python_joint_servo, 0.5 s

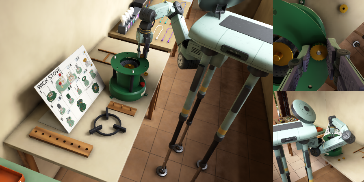R joints 43 115 -55 128 -49 99 126, 466 158 238, 0 0 -100, -50 -87 0, 27. Torso joints 617. Base. Camera -123 1125 959, 39 -63 -67, -80 -60 10
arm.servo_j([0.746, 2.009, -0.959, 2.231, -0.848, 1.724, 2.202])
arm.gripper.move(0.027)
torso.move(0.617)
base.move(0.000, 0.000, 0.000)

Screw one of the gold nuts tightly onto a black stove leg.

arm.servo_j([0.755, 2.025, -0.966, 2.231, -0.838, 1.707, 2.404])
arm.gripper.move(0.000)
